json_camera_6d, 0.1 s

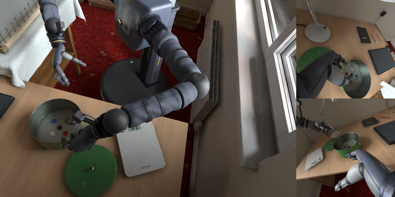R -324 -111 888, 67 64 37, -49 76 -42, 96, tips 15 -12 123, 21 106 124, 4 106 125, -13 107 122, -28 104 102. L -276 113 680, -71 -23 67, 36 -93 7, 26, tips 15 -18 124, 15 -76 126, 6 -44 74, -10 -40 66, -22 -39 59. Camera 842, 14 -53 -84
{"right": {"position": [-0.324, -0.111, 0.888], "rotation": [0.553, -0.095, -0.828, -0.494, 0.763, -0.418], "gripper": 0.096, "thumb": [0.015, -0.012, 0.123], "index": [0.021, 0.106, 0.124], "middle": [0.004, 0.106, 0.125], "ring": [-0.013, 0.107, 0.122], "little": [-0.028, 0.104, 0.102]}, "left": {"position": [-0.276, 0.113, 0.680], "rotation": [-0.609, -0.291, -0.738, 0.364, -0.929, 0.066], "gripper": 0.026, "thumb": [0.015, -0.018, 0.124], "index": [0.015, -0.076, 0.126], "middle": [0.006, -0.044, 0.074], "ring": [-0.010, -0.040, 0.066], "little": [-0.022, -0.039, 0.059]}}

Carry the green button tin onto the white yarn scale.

{"right": {"position": [-0.324, -0.111, 0.888], "rotation": [0.553, -0.095, -0.828, -0.492, 0.765, -0.417], "gripper": 0.096, "thumb": [0.015, -0.012, 0.123], "index": [0.021, 0.106, 0.124], "middle": [0.004, 0.106, 0.125], "ring": [-0.013, 0.107, 0.122], "little": [-0.028, 0.104, 0.102]}, "left": {"position": [-0.287, 0.098, 0.681], "rotation": [-0.570, -0.317, -0.758, 0.494, -0.870, -0.008], "gripper": 0.026, "thumb": [0.015, -0.018, 0.124], "index": [0.015, -0.076, 0.125], "middle": [0.006, -0.044, 0.074], "ring": [-0.010, -0.040, 0.065], "little": [-0.021, -0.039, 0.059]}}
